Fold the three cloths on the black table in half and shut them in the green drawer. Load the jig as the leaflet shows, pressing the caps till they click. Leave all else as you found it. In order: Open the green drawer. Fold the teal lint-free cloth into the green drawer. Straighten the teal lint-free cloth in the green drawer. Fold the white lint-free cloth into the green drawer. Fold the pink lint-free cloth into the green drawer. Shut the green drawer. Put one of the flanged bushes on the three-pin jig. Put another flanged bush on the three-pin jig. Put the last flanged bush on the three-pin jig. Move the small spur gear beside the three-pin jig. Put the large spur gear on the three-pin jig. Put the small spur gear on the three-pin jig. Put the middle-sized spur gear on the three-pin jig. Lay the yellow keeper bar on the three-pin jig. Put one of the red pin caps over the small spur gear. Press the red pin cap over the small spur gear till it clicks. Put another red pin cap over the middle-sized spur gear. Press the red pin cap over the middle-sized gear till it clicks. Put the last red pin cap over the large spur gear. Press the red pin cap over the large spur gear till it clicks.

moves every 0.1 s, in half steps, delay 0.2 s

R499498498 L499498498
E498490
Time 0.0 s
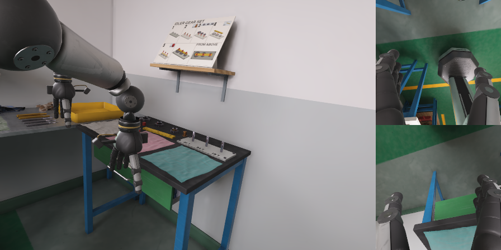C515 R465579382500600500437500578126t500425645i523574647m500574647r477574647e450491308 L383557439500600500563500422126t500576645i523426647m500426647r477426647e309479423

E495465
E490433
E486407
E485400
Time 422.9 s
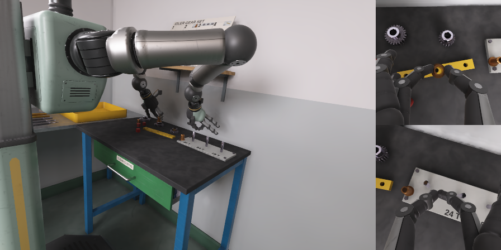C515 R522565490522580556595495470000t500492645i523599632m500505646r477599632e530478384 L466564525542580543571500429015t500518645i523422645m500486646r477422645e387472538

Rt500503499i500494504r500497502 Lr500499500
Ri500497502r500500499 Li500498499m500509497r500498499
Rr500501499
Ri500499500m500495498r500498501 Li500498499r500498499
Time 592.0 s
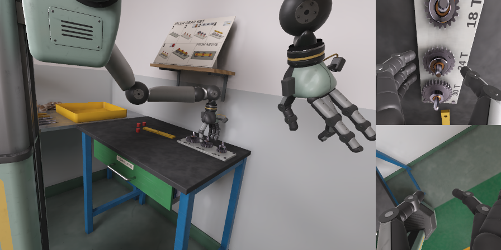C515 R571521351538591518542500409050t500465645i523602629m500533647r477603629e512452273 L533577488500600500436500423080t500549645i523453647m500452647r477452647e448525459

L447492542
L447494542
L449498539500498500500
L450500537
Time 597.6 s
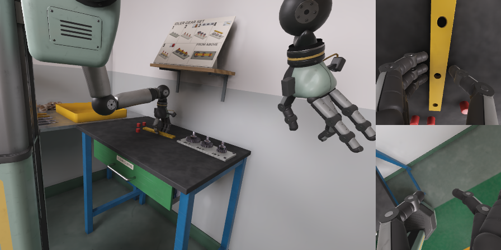C515 R571521351538591518542500409050t500465645i523602629m500533647r477603629e512452273 L468586525500600501448501415037t500528645i523473646m500474646r477474647e416540453

Lt500495500i500504500m500504500r500499500
Lt500495499i500504500m500504500
Lt500494499i500504500m500504500r500498500
L499502502i500504500m500504500
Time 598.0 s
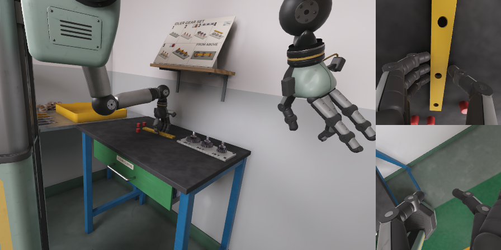C515 R571521351538591518542500409050t500465645i523602629m500533647r477603629e512452273 L468586525500600500448501415031t500526645i523478646m500478646r477478646e416540453

Lt500499499i500499500m500499500
Lt500495499i500501500m500501500r500502500
L499500502t500490497i500504499m500503499r500505499
Lt500487496i500506498m500506498r500506498
L497502501
Li500507498m500507498r500504499
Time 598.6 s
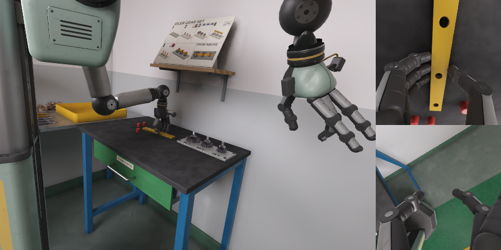C515 R571521351538591518542500409050t500465645i523602629m500533647r477603629e512452273 L468586525500600501448501415027t500524645i523480647m500480646r477478646e416540453

hold
hold
hold
L497502501
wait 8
L497500501
L497498501
L497494501
L497492501
L497490501
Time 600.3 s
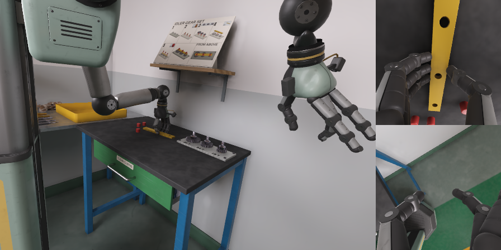C515 R571521351538591518542500409050t500465645i523602629m500533647r477603629e512452273 L468586525501600501448501415025t500523644i523480646m500480646r477479646e416540453

L497490501
L498492499
hold
L499498502
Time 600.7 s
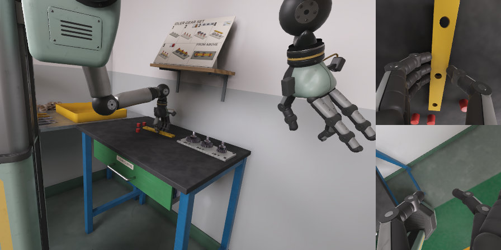C515 R571521351538591518542500409050t500465645i523602629m500533647r477603629e512452273 L468584525501600501448501415025t500523644i523480646m500480646r477479646e416540453

hold
hold
hold
L497492501
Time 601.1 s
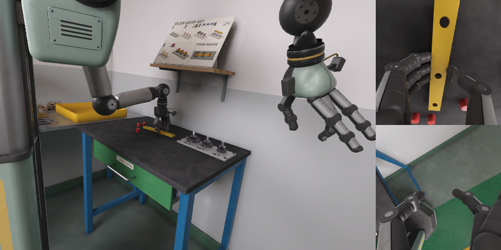C515 R571521351538591518542500409050t500465645i523602629m500533647r477603629e512452273 L468584525501600501448501415025t500523644i523480646m500480646r477479646e417539453

L500484500501502498500
L502474501
L504468500503502499500
L509466500504502497500
L513466497504502497500
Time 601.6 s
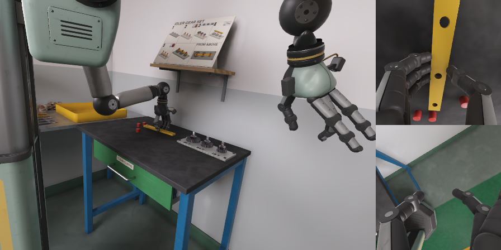C515 R571521351538591518542500409050t500465645i523602629m500533647r477603629e512452273 L469581525501600501447502415025t500523644i523480646m500480646r477479646e418539453

L517470497504502497500
L521476498504502497500
L526480498502502496500
L530480495501502498500
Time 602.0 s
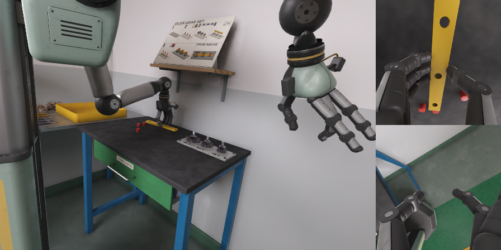C515 R571521351538591518542500409050t500465645i523602629m500533647r477603629e512452273 L472574525503600504446505416025t500523644i523480646m500480646r477479646e420539453

L535482489503502499500
L538484488504504497500
L538488488
L537490485502502496500
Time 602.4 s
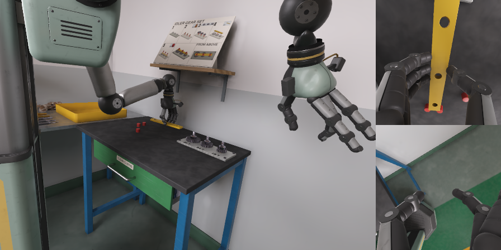C515 R571521351538591518542500409050t500465645i523602629m500533647r477603629e512452273 L479570523504600506445508417025t500523644i523480646m500480646r477479646e422538454

L535494484
L532496485501502498500
L531496484t500490498i500507498m500508498r500505499
L530498481500502500500
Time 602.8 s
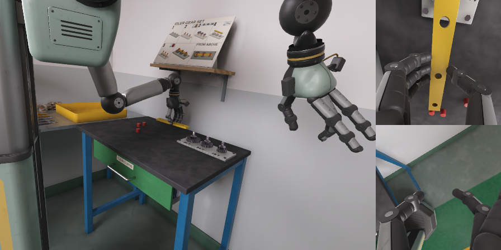C515 R571521351538591518542500409050t500465645i523602629m500533647r477603629e512452273 L487568521506600508443510418025t500523644i523480646m500480646r477479646e425537455

L531498480500502500500
L531498480
L532498478501502498500
L532496478
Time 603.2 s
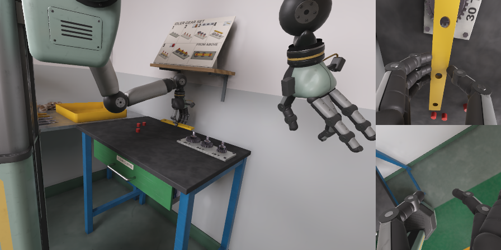C515 R571521351538591518542500409050t500465645i523602629m500533647r477603629e512452273 L495568516506599508442510419025t500524645i523481646m500481646r477480646e427536457

L530496477500502500500
L530498477
L530498477498502499500
L530498477
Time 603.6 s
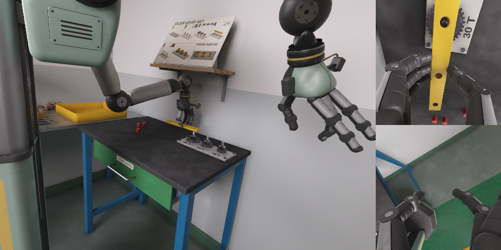C515 R571521351538591518542500409050t500465645i523602629m500533647r477603629e512452273 L503568511507599508441511420025t500524645i523481646m500481646r477480646e429535457

L531498475
L530498477500502500500
L530498477
L528498476499500502500
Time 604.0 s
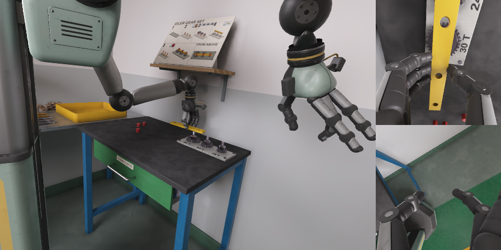C515 R571521351538591518542500409050t500465645i523602629m500533647r477603629e512452273 L510568506507599508440510420025t500524645i523481646m500481646r477480646e432534458

L526500475497500501500
L529498474
L528498476497500501500
L528498476
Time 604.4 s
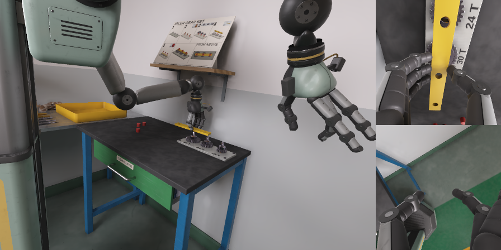C515 R571521351538591518542500409050t500465645i523602629m500533647r477603629e512452273 L517568501506600507439509421025t500524645i523481646m500481646r477480646e436532458

L528498476
L529500474499502502500
L528500476497502501500
L528498476497500501500
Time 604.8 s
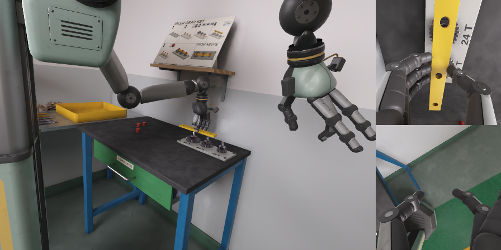C515 R571521351538591518542500409050t500465645i523602629m500533647r477603629e512452273 L524568495505600506439508421025t500524645i523481646m500481646r477480646e440530458

L529500474496500503500
L528500476496500503500
L525500477496500503500
L522498480496500503500
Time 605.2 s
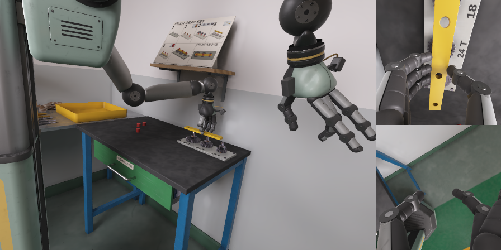C515 R571521351538591518542500409050t500465645i523602629m500533647r477603629e512452273 L531569490503600504439505421025t500524645i523481646m500481646r477480646e446527458

L514498485497500501500
L509500491
hold
hold
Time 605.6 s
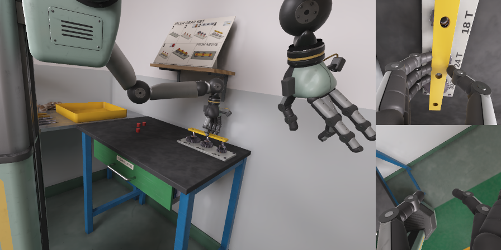C515 R571521351538591518542500409050t500465645i523602629m500533647r477603629e512452273 L536569485501600501439501421025t500524645i523481646m500481646r477480646e451524458

hold
hold
L499500502
L499502502
L497502501
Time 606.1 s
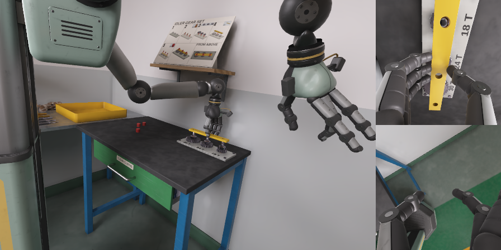C515 R571521351538591518542500409050t500465645i523602629m500533647r477603629e512452273 L537569485501600501439501421025t500524645i523481646m500481646r477480646e451523458

L497504501
L497504501
L497504501
L497504501
